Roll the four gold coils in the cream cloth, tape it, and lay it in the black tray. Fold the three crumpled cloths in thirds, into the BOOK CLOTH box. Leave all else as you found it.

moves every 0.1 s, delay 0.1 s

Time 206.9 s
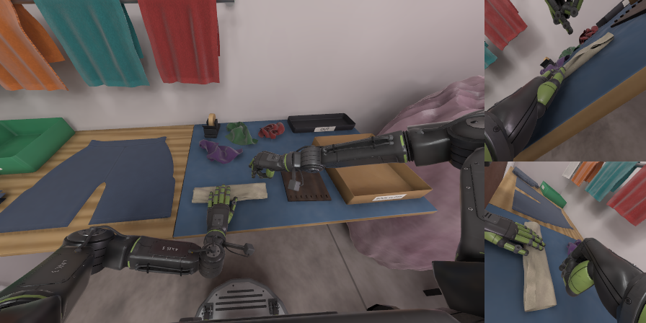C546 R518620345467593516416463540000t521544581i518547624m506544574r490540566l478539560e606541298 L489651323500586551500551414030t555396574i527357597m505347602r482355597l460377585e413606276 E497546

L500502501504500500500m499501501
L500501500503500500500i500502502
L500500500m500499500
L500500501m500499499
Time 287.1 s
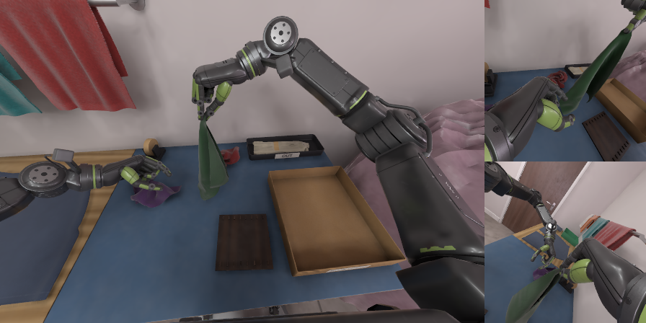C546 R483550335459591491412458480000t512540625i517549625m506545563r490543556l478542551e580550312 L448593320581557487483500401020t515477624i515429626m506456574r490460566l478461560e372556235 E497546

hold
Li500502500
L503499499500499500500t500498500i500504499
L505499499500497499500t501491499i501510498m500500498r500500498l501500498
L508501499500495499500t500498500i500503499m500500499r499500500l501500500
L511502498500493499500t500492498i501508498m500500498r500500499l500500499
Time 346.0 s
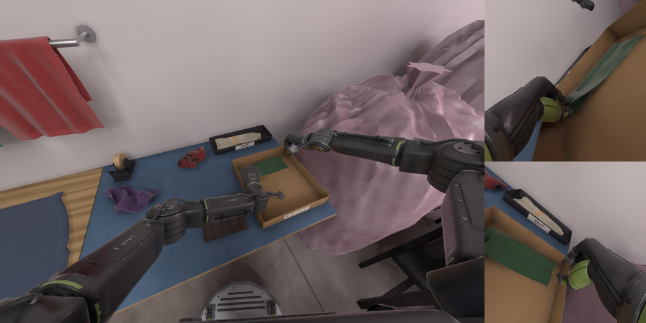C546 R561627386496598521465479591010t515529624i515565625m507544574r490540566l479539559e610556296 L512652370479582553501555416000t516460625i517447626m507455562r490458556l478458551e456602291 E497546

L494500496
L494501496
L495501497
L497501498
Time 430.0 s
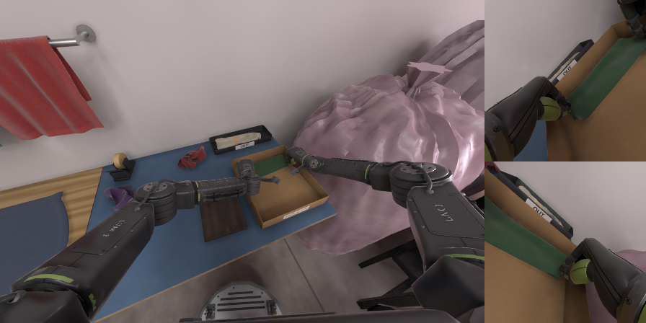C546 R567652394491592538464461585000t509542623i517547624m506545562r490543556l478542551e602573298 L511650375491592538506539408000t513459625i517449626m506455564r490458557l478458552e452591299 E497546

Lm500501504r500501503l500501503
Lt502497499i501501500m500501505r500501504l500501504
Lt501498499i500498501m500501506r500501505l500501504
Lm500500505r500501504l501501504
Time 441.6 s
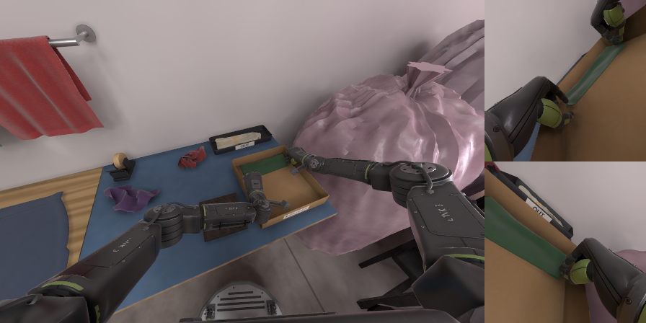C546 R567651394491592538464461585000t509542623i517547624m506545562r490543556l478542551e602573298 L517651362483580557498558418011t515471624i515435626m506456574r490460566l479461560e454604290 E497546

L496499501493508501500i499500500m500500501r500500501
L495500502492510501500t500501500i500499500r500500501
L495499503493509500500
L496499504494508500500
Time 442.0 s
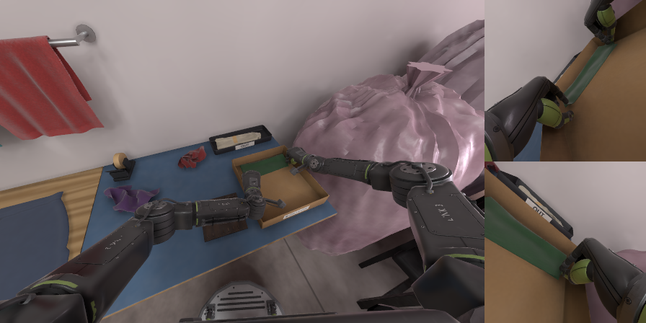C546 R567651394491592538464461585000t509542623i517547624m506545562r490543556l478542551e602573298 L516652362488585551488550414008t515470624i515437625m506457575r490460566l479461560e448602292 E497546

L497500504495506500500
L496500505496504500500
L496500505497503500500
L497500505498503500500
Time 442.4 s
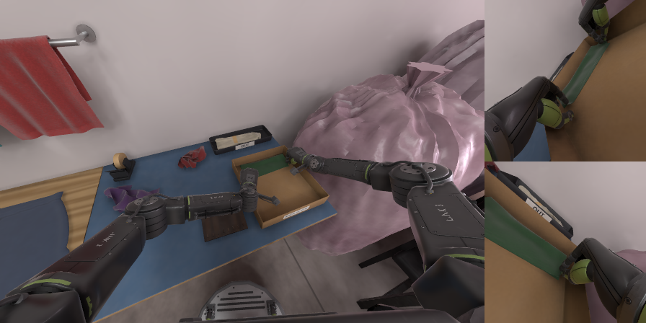C546 R567651393491592538464461585000t509542623i517547624m506545562r490543556l478542551e602573298 L515652364492589545480543412008t515469624i516437625m506457575r490460566l479461560e444599294 E497546

L497500505
L498499504
L499499504500500500500
L499499505
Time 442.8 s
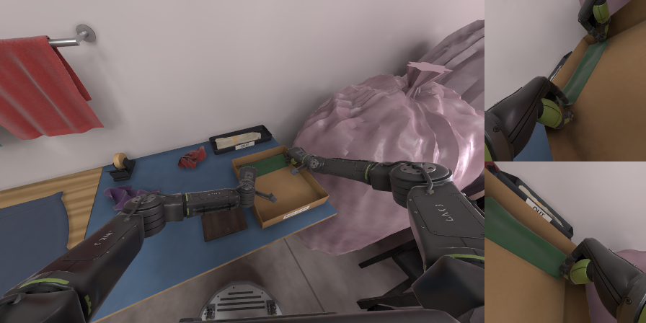C546 R567651393491592538464461585000t509542623i517547624m506545562r490543556l478542551e602573298 L514653367493590544478541412008t515469624i516437625m506457575r490460566l479461560e443598294 E497546

L498500505
L499500504
L499500504
L499500505
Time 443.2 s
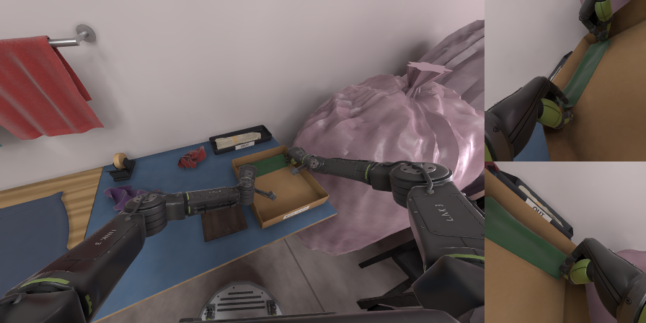C546 R567651393491592538464461585000t509542623i517547624m506545562r490543556l478542551e602573298 L514653369493590543478541412007t515469624i516437625m506457575r490460566l479461560e444598295 E497546

L500500505t500501501
L500500505e505495503
L499500503e504496503
hold
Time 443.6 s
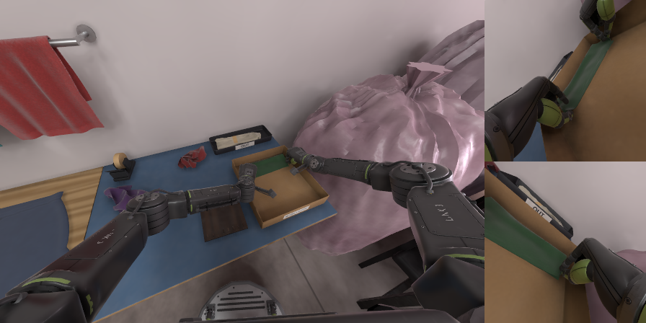C546 R567651394491592538464461585000t509542623i517547624m506545562r490543556l478542551e602573298 L514653372493590543478541412007t515469624i516437625m506457575r490460566l479461560e446597295 E497546

L499499499
L499500499
Lt500502500
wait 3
Lt501500500i500501500
L498501499t500496500i500504500
hold
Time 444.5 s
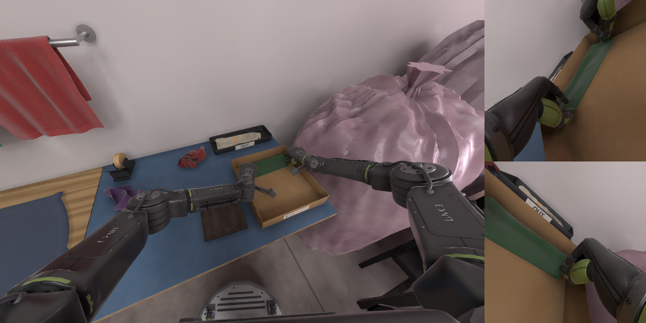C546 R567651394491592538464461585000t509542623i517547624m506545562r490543556l478542551e602573298 L514653372493590543478541412007t515469624i516438625m506457575r490460566l479461560e446596296 E497546

Li500504500
Lt500497500i500504500
Lt500497500i500504500
Lt500497500i500505500
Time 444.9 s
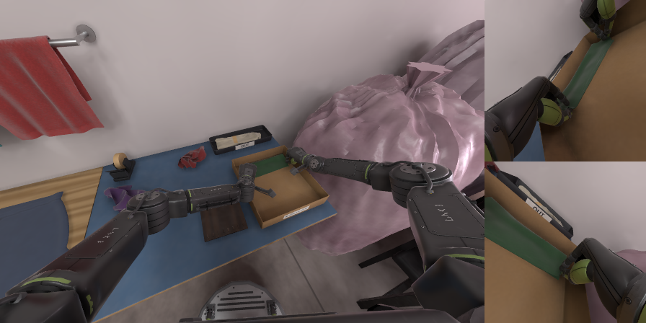C546 R567651394491592538464461585000t509542623i517547624m506545562r490543556l478542551e602573298 L514654372493590543478541412000t515464624i516443625m506457575r490460566l479461560e446596295 E497546

Lt500497500i500505500
Lt500497501i501505500
Lt500497501i501506499
Lt500495500i501506498
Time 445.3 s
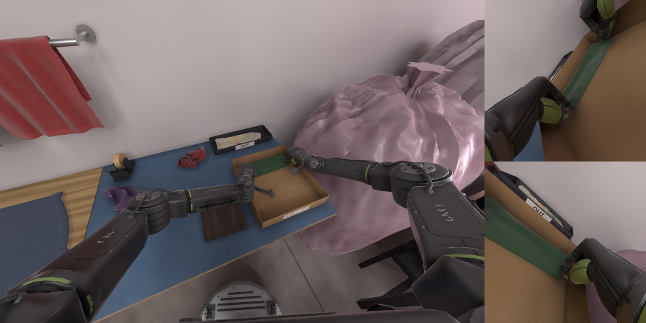C546 R567651393491592538464461585000t509542623i517547624m506545562r490543556l478542551e602573298 L514654372493590543478541412000t515461625i516447626m506457575r490460566l479461560e446597295 E497546

Lt500493499
Lt501492499
Lt501492497i501507498m500500499r500500499l500500499
Lt502485494i503516494m500500497r500500497l500500498
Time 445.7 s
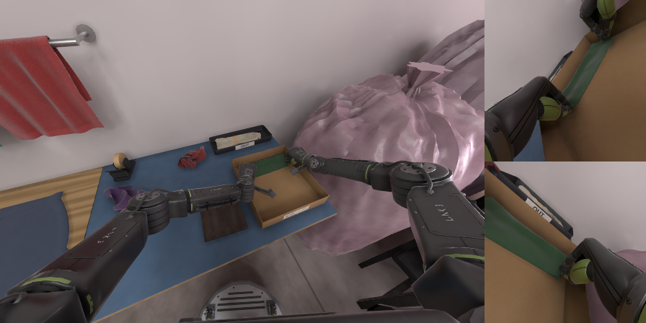C546 R567651393491592538464461585000t509542623i517547624m506545562r490543556l478542551e602573298 L514654372493590543478541412000t515459626i516447626m506457575r490460566l479461560e446596295 E497546

Lt503478490i504523490l500500497
Li504522490m500500497r500500497
Li503522490m500500497r500500497l501500497
L499499500m500500497r500500497
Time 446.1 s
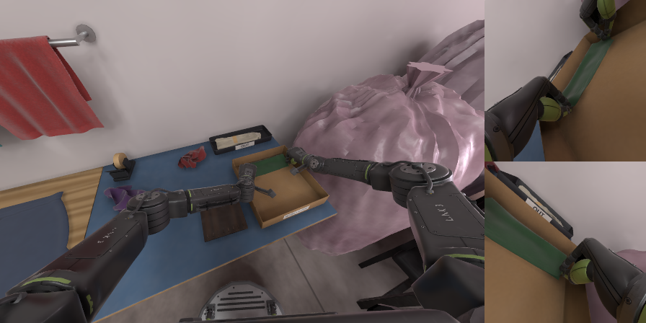C546 R567652393491592538464461585000t509542623i517547624m506545562r490543556l478542551e602573298 L514654372493590543478541412000t515458625i517448626m506456571r490460563l479461557e446597295 E497546

Lm500500497r500500497l501499498
L498500500m500500497r500500497l500500498
L498500500m500500497l500500498
L498500500m500500497r500499497l500500498
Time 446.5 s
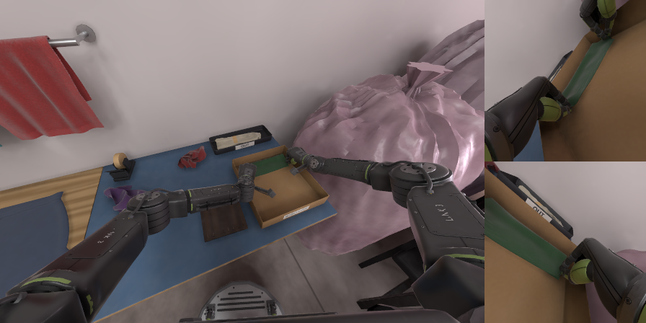C546 R567652393491592538464461585000t509542623i517547624m506545562r490543556l478542551e602573298 L514654372493590543478541412000t515458625i517448626m506456567r490460559l479461554e446597295 E497546

Lt502480492i504521491m500500497l500499498
Lt502486494i503515494
Lt501490496i502511496m500499498r499499499l500499499
Ll500499499
Lm500499499r499498499
Ll500499499
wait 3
R499497499 L498498501499500500500
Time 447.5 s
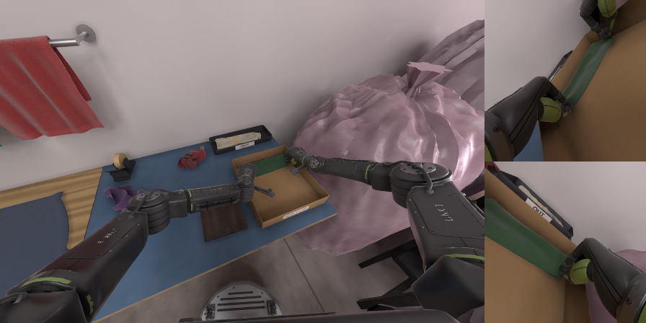C546 R567652393491592538464461585000t509542623i517547624m506545562r490543556l478542551e602573298 L513654373493590543478541412000t514458624i517449626m506455563r490457556l478458551e446597295 E497546

R498496500 L498496502499499499500
R498495501 L497493504499497498500
R497495502 L496491504499496498500
R497495502 L496490504499496498500
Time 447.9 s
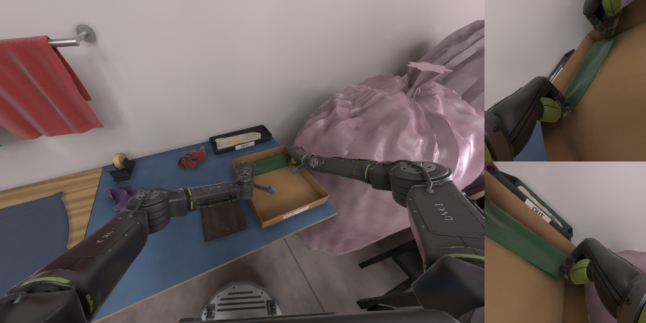C546 R567651394491592538464461585000t509542623i517547624m506545562r490543556l478542551e602572298 L513653374494591542481540410000t514458624i517449626m506455563r490457556l478458551e446596296 E497546

R497494502 L496491505498496498500t502488497i502511496
R498494502 L496491505498496497500t502488496
R498494502 L496491504499496497500i502512495
R498495501 L496493503499496498500t502488496i501513495
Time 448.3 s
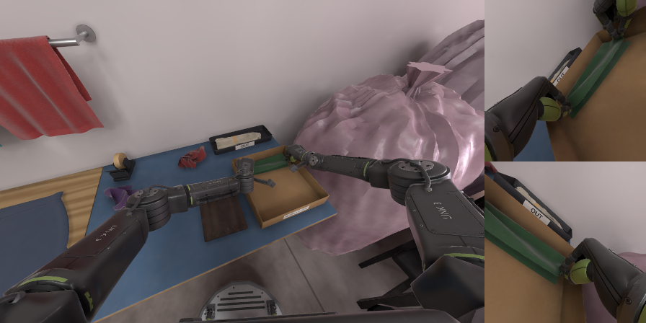C546 R566649396491592538464461585000t509542623i517547624m506545562r490543556l478542551e601572299 L511649376495592539488538408000t514458625i518448626m506455563r490457556l478458551e446595297 E497546

R498496500 L497494502i501514495
L498496501t502487496
Lt503487495
Li503515495
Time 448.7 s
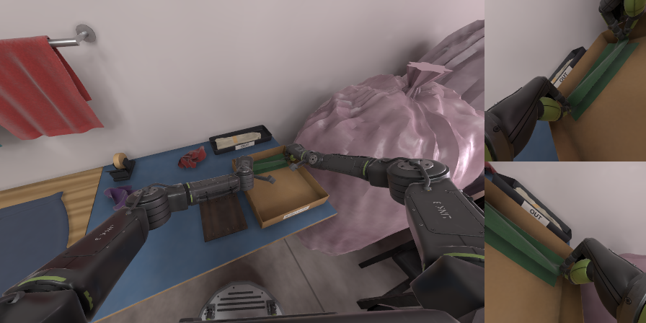C546 R566649396491592538464461585000t509542623i517547624m506545562r490543556l478542551e601571299 L511648377495592538491537408000t514458625i516448626m506455563r490457556l478458551e446594297 E497546

Lt503486494
R499497498 L499498499500499500500t502484494i502515494
R498495499 L499496499t502482494i500515493
R497492501 L499492500499498499500i501516493
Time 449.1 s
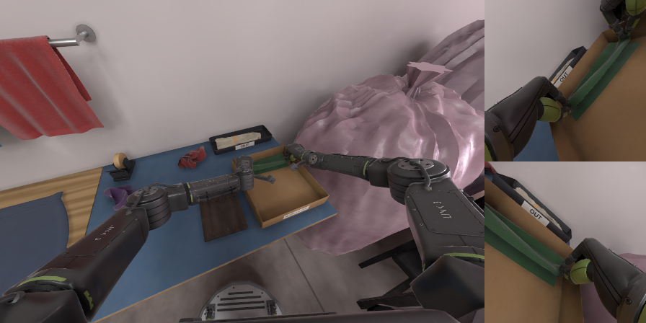C546 R566648396491592538464461585000t508542623i517547624m506545562r490543556l478542551e601571299 L511648377494592538491537408000t512459625i517451625m506455563r490457556l478458551e446594297 E497546

R496487503498499499500 L498486501498496499500t504481494
R495481505496497499500 L498481502497494499500t504480493
R495477506496496499500 L498478503496493499500i501517492e507487507
R496476505496496498500 L499478502496493499500t505481493
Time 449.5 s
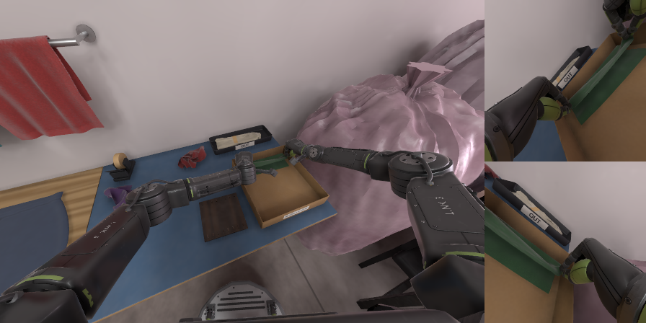C547 R564643398491593534461465585000t508542623i517547624m506545562r490543556l478542551e600568301 L510642378493594534498534406000t512457625i519450625m506455563r490457556l478458551e447592298 E497546

R497475503497497498500 L499476502497494499500t505481493i502518492
R497475501497498499500 L498476501497495499500t505480493
R498475500497498499500 L498475501498496499500i502519491
R498475500498499499500 L499476500498497499500i504520491
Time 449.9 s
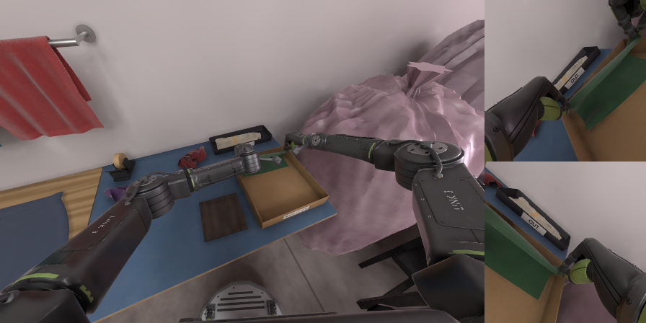C547 R563633400491595529457470585000t508543623i517547624m506545562r490543556l478542551e600561302 L510632379492595529507529405000t510456624i517450625m506455563r490457556l478458551e449587301 E497546

R499475499498500499500 L499476500498497499500t507480493
R499475499498500499500 L499476500498497500500t507479492
R499475499 L498476500498497500500i504520491e503485506
R498475499499500500500 L498476500499497499500
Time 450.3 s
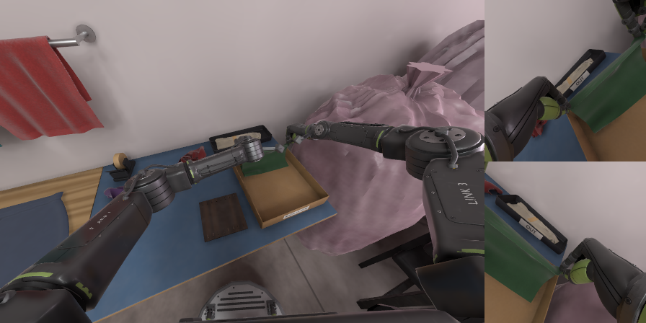C547 R564623400492596526456473586000t508543623i517547624m506545562r490543556l478542551e600553302 L510622379492596526511526404000t508456624i517451625m506455563r490457556l478458551e450583303 E497546

R498475499498500500500 L498476500500497499500t509479492i504520491
R499476500499499499500 L498477500499497500500t509478492
R499476500e499489499 L498476501499497500500
R498475500500498500500e498491501 L498476501
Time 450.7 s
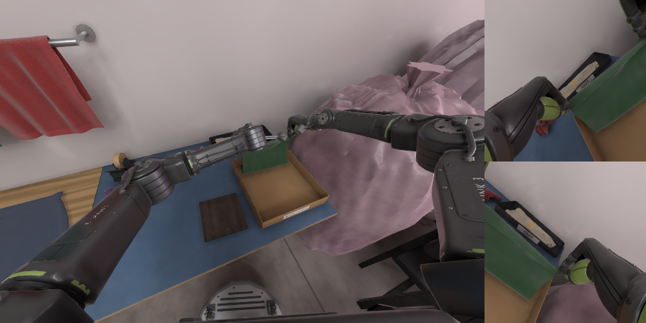C547 R563613401492597525455474586000t508543623i517547624m506545562r490543556l478542551e600547302 L510613380492597524516525404000t508455624i517453624m506455563r490457556l478458551e450577305 E497546

R497474502500498500500 L498475502501498500500
R497475503500498500500 L497476503501498500500t509477492i504520490
R497475504500498500500 L497475504500498500500
R497477504500498500500 L496476505500498500500
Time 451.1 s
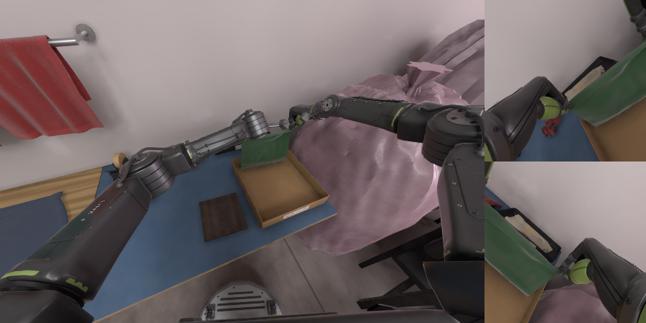C547 R563603402491597524453474584000t508543623i517547624m506545562r490543556l478542551e600542301 L509602381491597524518525405000t508455624i517452624m506454563r490457556l478458551e451572306 E497546

R496478505 L496478506500498500500e505484503
R495480506500499500500 L495481507e503482503
R494483509 L494483510e502479503
R494487511 L493487511e503480503
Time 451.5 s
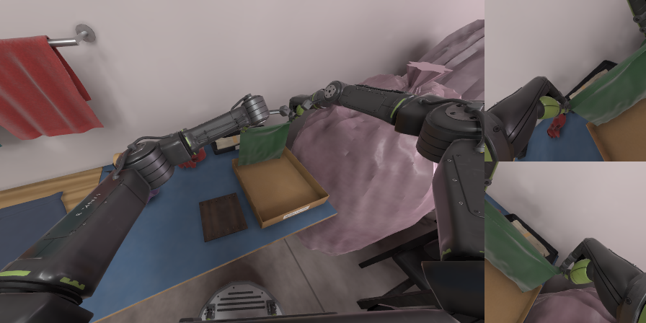C547 R561594406490597524451474583000t508543623i517547624m506545562r490543556l478542551e598541303 L508594385491597524520525405000t508455624i517452625m506454563r490457556l478458551e453566307 E497546

R494491509 L494491510e504485502
R496494505 L496494506e503489501
R498497501 Le503494501
L499497499
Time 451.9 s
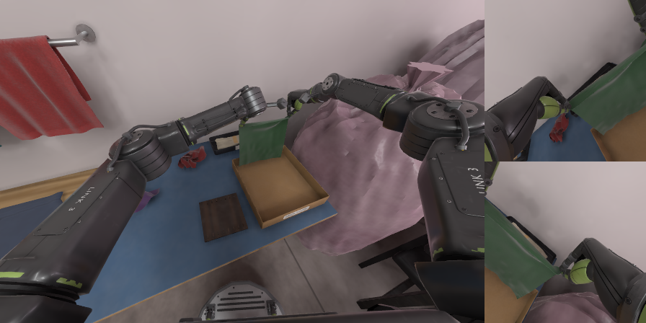C547 R560591409490597524451475583000t508543623i517547624m506545562r490543556l478542551e593542305 L506591389491597523520525405000t508455624i517452625m506454563r490457556l478458551e453559308 E497546

R499498498
hold
hold
hold
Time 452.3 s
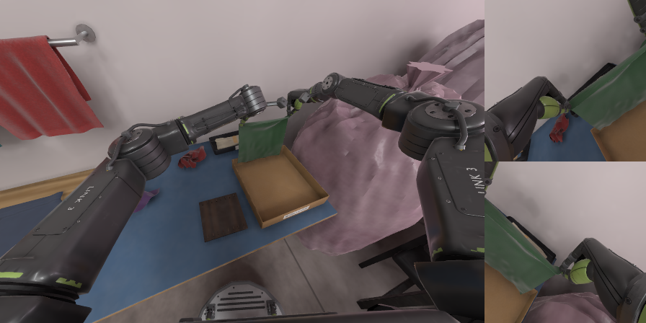C547 R560591410490597524451474583000t508543623i517547624m506545562r490543556l478542551e592542306 L506590389491597524520525405000t508455624i517452625m506454563r490457556l478458551e453558308 E497546

hold
hold
hold
hold
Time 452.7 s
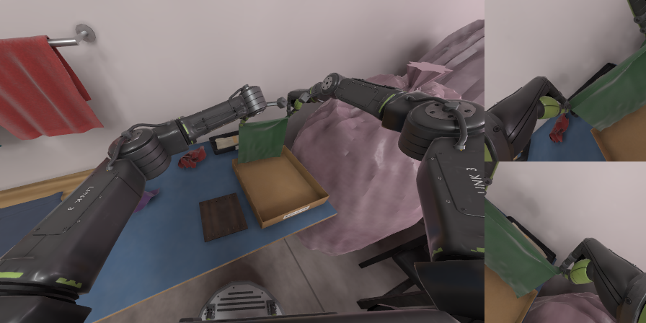C547 R560591410490597524451474583000t508543623i517547624m506545562r490543556l478542551e592542306 L506591389491597524520525405000t508455624i517452625m506454563r490457556l478458551e453558308 E497546

hold
hold
hold
hold
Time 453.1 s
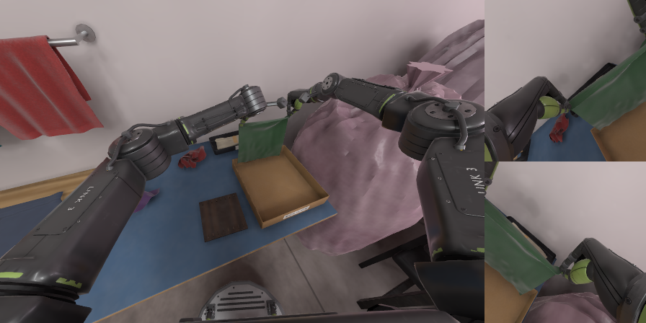C547 R560591410490597524451474583000t508543623i517547624m506545562r490543556l478542551e592542306 L506591389491597524520525405000t508455624i517452625m506454563r490457556l478458551e453558308 E497546

hold
hold
hold
R499500498 L499500497
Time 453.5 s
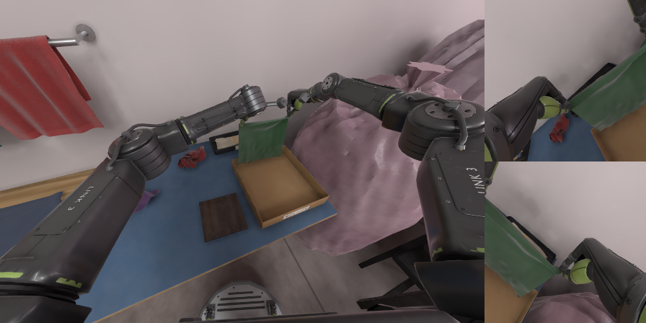C547 R560591410490597524451474583000t508543623i517547624m506545562r490543556l478542551e592542306 L506591389491597524520525405000t508455624i517452625m506454563r490457556l478458551e453558308 E497546

R500502498500500499500 L500503496501500500500
R501506497 L502506494
R501509496 L503509492
R502510494 L502510491
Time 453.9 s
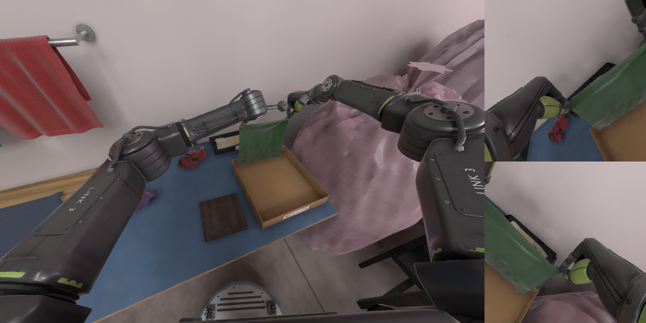C547 R560594409491597524451475583000t508543623i517547624m506545562r490543556l478542551e592543306 L507593387491597524520526406000t508455624i517452625m506454563r490457556l478458551e453559308 E497546

R502509491 L501509490
R503506488 L502507488
R504503486501500500500 L503504486
R505501485 L504502485
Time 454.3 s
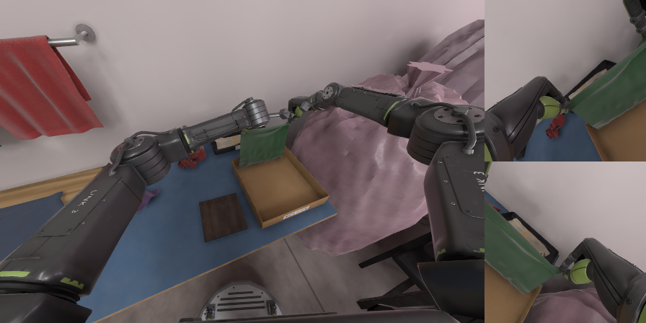C547 R562598406491597524451475583000t508543623i517547624m506545562r490543556l478542551e596544304 L508597383491597524520526406000t508455624i517452625m506454563r490457556l478458551e452562308 E497546

R505501484 L505502484
R505501484e510494494 L505503485
R505503485 L504504485
R504505486 L503505486
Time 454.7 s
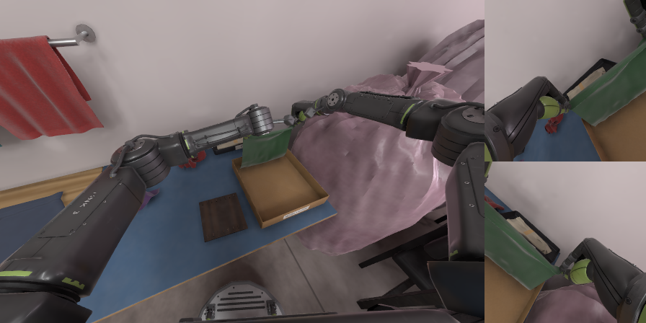C547 R564599400491596525451474583000t508543623i517546624m506545562r490543556l478542551e602541300 L511598378491596525520526406000t508455624i517452625m506454563r490457556l478458551e451564308 E497546

R504507487 L503507487
R504507487 L504507488
R504507487 L504507488
R504505486 L504505486
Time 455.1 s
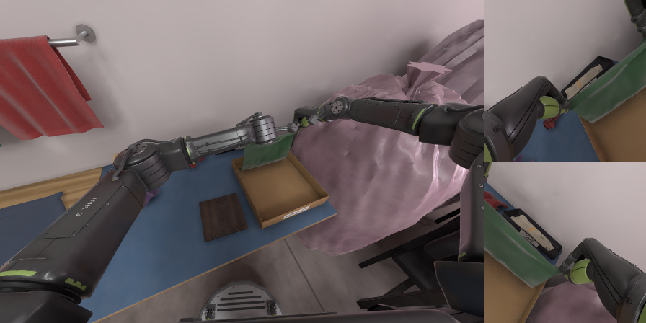C547 R566603395491597524451474583000t508543623i517546624m506545562r490543556l478542551e607540296 L513602373491596525520526406000t508455624i517452625m506454563r490457556l478458551e451567307 E497546

R504503485 L504504485
R504503487 L503504487
R503506490 L502506489
R501509493 L501510492
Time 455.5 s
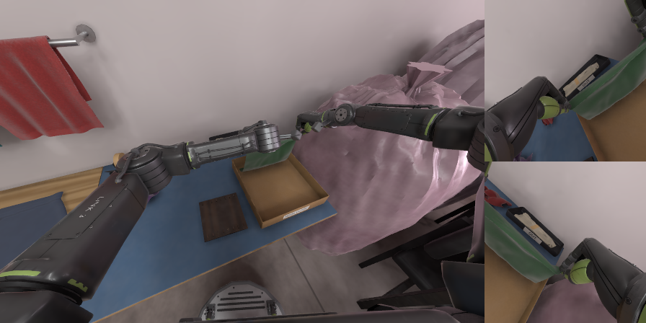C546 R568605390490597524451474583000t508543623i517546624m506545562r490543556l478542551e610539293 L515604367491596525520526406000t508455624i517452625m506454563r490457556l478458551e451569307 E497546

R501512494 L501513495e502504499
R500514496 L500514496
R500515497 L499514497
R499513499 L498513499
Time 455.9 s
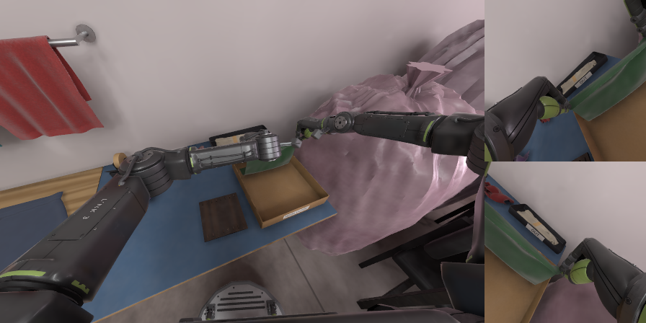C546 R569611388491597524451474583000t508543623i517546624m506545562r490543556l478542551e612541293 L516610365491596524520526406000t508455624i517452625m506454563r490457556l478458551e451571306 E497546

R498510501 L497511502
R497506502 L497507503
R497503502 L497504502
hold
